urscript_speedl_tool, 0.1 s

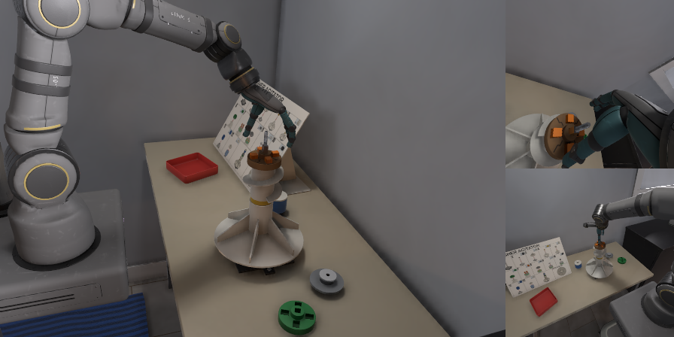R 51 347 804, 0 100 0, 94 0 -33, 81, tips 13 -11 103, 18 89 104, 3 90 105. Base. Camera 657, 2 47 88, 100 -5 0

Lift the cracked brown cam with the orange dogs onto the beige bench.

speedl(in_tool([0.001, 0.001, 0.101, 0.00, 0.00, 0.00]), a=5)
rq_move(0)
set_thumb([0.000, 0.000, 0.000])
set_index([0.000, 0.000, 0.000])
set_middle([0.000, 0.000, 0.000])
set_base([0.000, 0.000, 0.00])
